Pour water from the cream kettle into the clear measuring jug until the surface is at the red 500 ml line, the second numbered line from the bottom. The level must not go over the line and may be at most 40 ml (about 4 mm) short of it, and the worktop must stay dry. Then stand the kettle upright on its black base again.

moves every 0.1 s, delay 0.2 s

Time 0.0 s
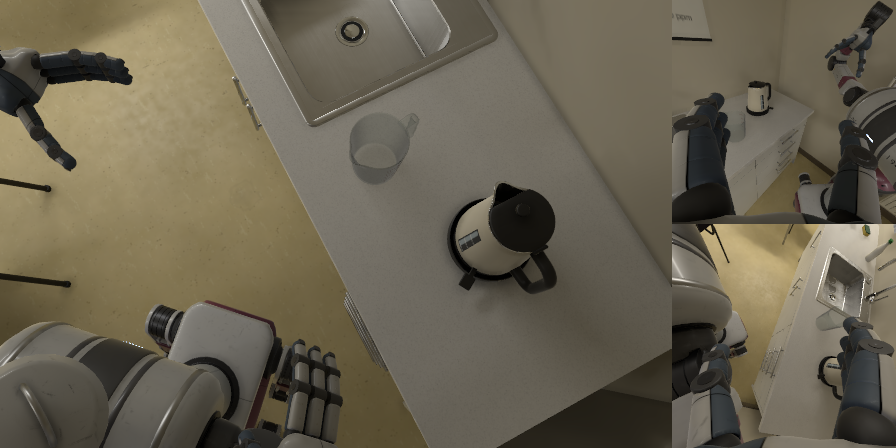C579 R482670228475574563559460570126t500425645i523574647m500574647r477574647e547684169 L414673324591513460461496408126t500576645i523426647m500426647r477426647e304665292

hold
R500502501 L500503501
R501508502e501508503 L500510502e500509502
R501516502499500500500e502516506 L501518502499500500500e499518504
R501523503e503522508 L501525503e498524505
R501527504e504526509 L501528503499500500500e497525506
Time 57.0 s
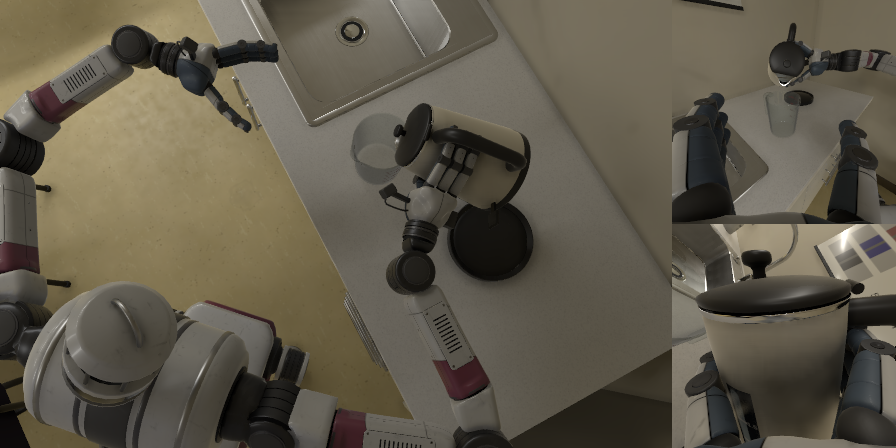C579 R548726329530505595534406494123t500424644i523563648m500565647r477568648e559730199 L463728360595508469468508406126t500576645i523426646m500426647r477426647e343738335

R496495500498500492500
R496495500498500493500
R496496501498500493500
R496496501499500493500
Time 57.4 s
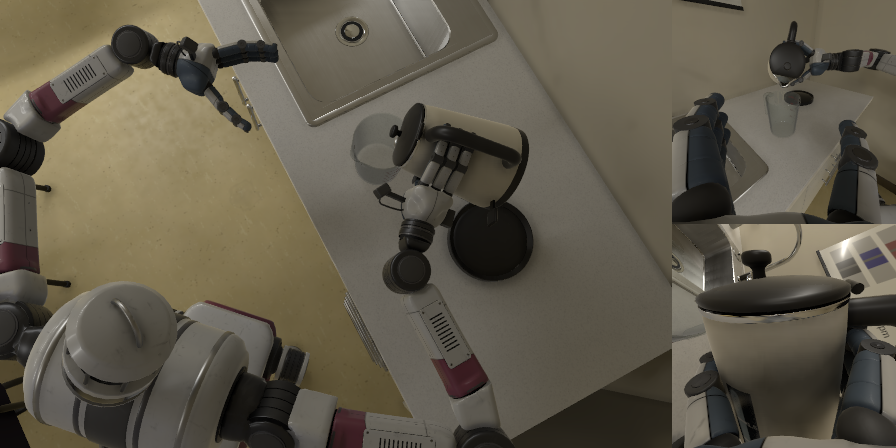C579 R546726329530504595525403496123t500424644i523563648m500565647r477568649e559728200 L463728360595508469468508406126t500576645i523426646m500426647r477426647e343738335

R496496500499500494500
R497496499499500494500
R497496499499500494500
R497496500499500494500
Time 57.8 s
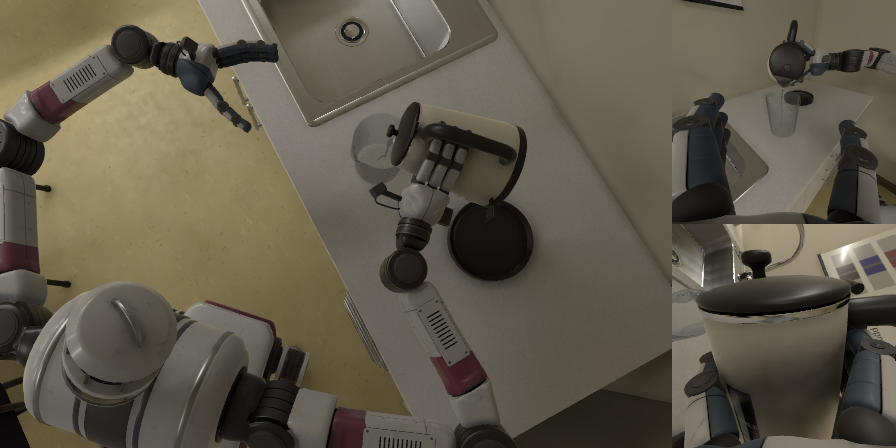C579 R545725329530504595521402497123t500424644i523563648m500565647r477568649e559728201 L463728360595508469468508406126t500576645i523426646m500426647r477426647e343738335

R497496500498500495500
R497496500498500495500
R498496500499500495500
R498496500499500495500
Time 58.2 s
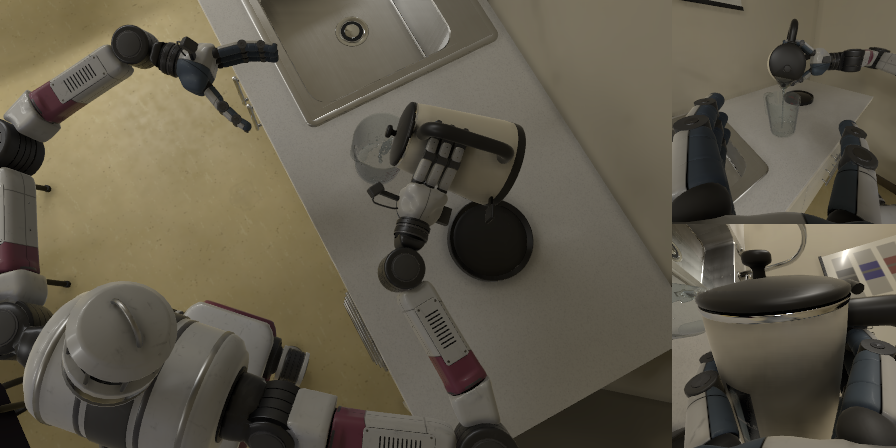C579 R544725330530504595517401499123t500424644i523563648m500565647r477568649e559727201 L463728360595508469468508406126t500576645i523426646m500426647r477426647e343738335

R498496499499500495500
R497495499
R497495499499500496500
R498496500499500495500
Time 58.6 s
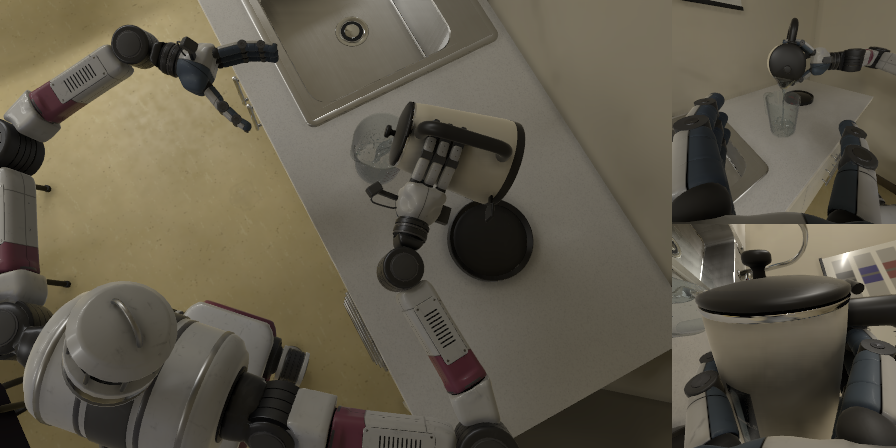C579 R544724330530504595514401499123t500424644i523563648m500565647r477568649e559726202 L463728360595508469468508406126t500576645i523426646m500426647r477426647e343738335

R498496500
hold
hold
hold
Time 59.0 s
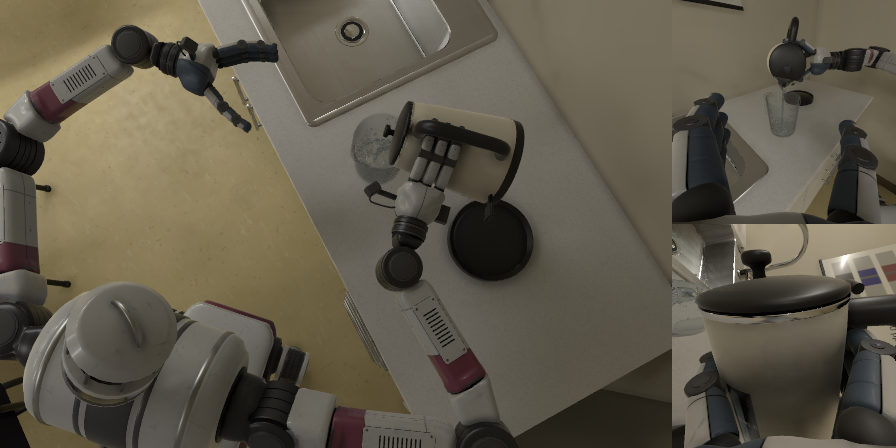C579 R543724330530504595512401500123t500424644i523563648m500565647r477568649e559726202 L463728360595508469468508406126t500576645i523426646m500426647r477426647e343738335

hold
hold
hold
R498497499499500496500
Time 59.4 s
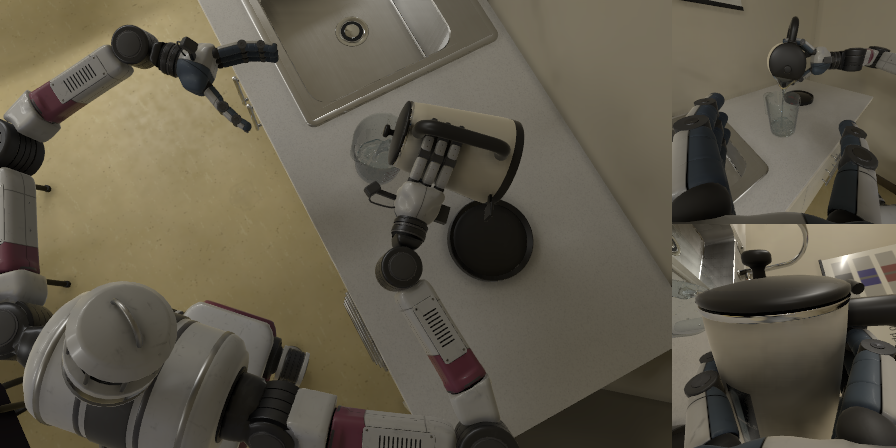C579 R543724330530504595512401500123t500424644i523563648m500565647r477568649e559726202 L463728360595508469468508406126t500576645i523426646m500426647r477426647e343738335

hold
R498496500499500496500
R498496500499500495500
R498495500499500495500
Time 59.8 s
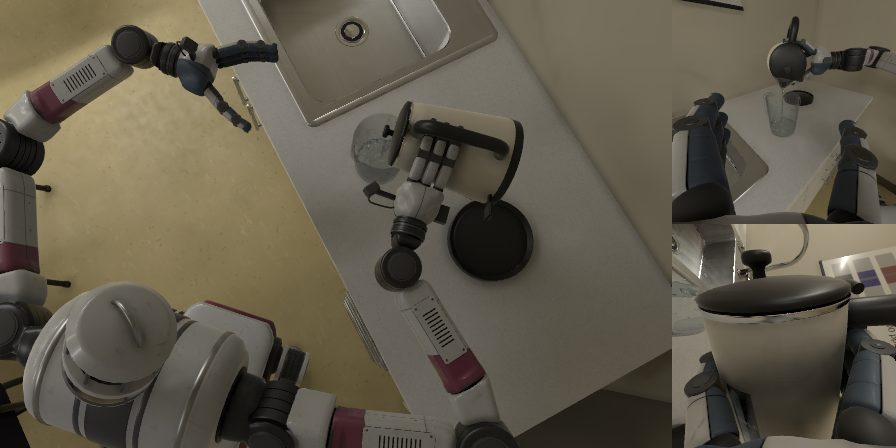C579 R543724330531504595510401501123t500424644i523563648m500565647r477568649e559726202 L463728360595508469468508406126t500576645i523426646m500426647r477426647e343738335

R497496500499500495500
R497496500499500495500
R497496500499500495500
R498496499499500495500
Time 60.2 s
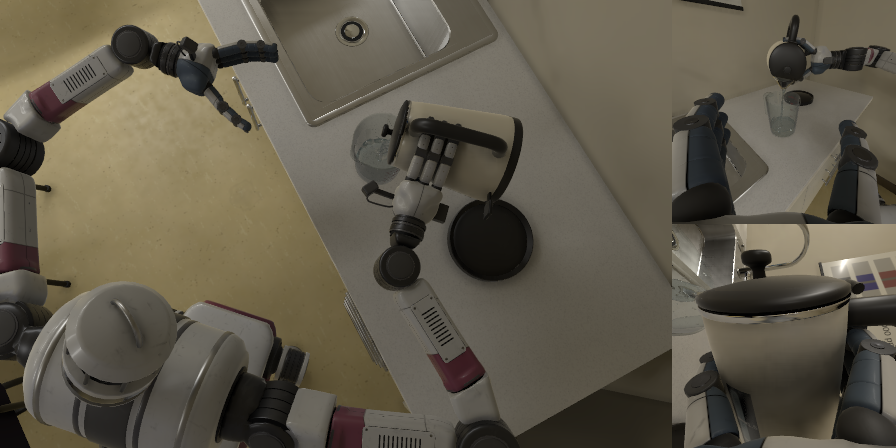C579 R542723330531503595506400501123t500424644i523563648m500565647r477568649e559725203 L463728360595508469468508406126t500576645i523426646m500426647r477426647e343738335

R498496499499500495500
R498496500499500496500
R497496500499500496500
R497496500499500495500
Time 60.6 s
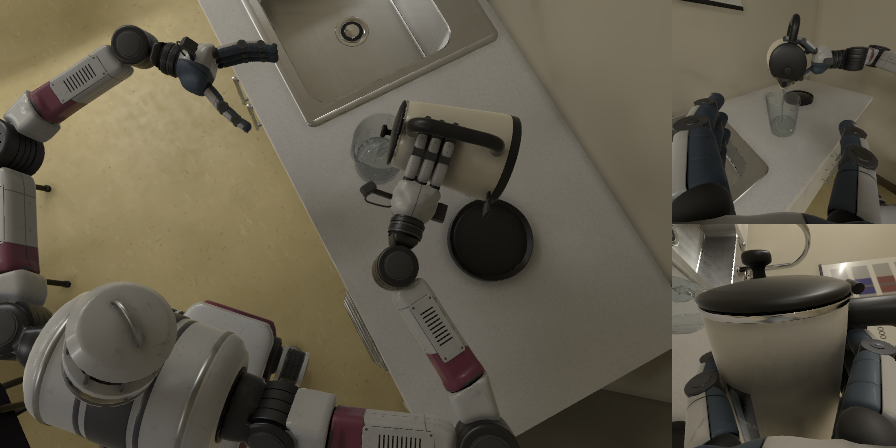C579 R542722330531503595503400502123t500424644i523563648m500565647r477568649e559724203 L463727360595508469468508406126t500576645i523426646m500426647r477426647e343738335

R497496500499500495500
R498496500499500495500
R498497500
R498497500499500496500
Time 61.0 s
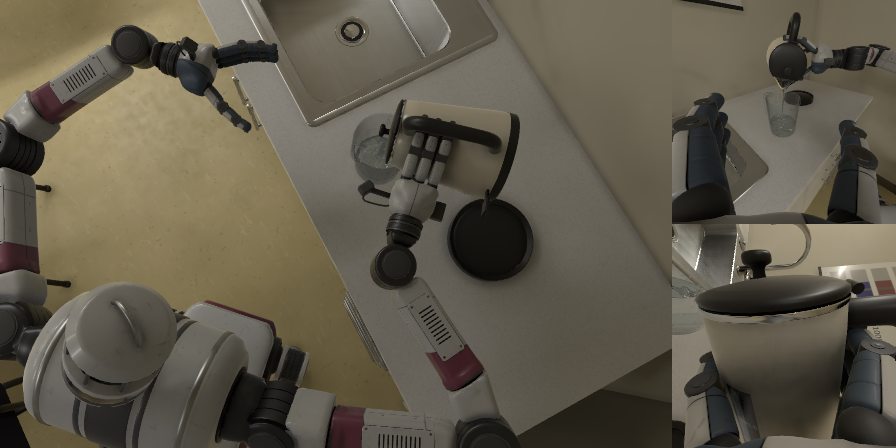C579 R541722330531503595500400503123t500424644i523563648m500565647r477568649e559724204 L463727360595508469468508406126t500576645i523426646m500426647r477426647e343738335

R498497499
R499497499499500497500
hold
hold
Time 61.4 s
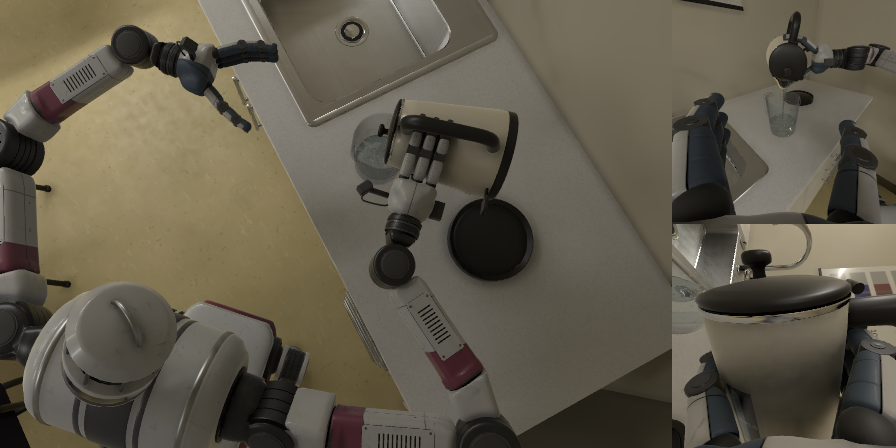C579 R541722330531503595497400504123t500424644i523563648m500565647r477568648e559723204 L463728360595508469468508406126t500576645i523426646m500426647r477426647e343738335

hold
hold
hold
hold
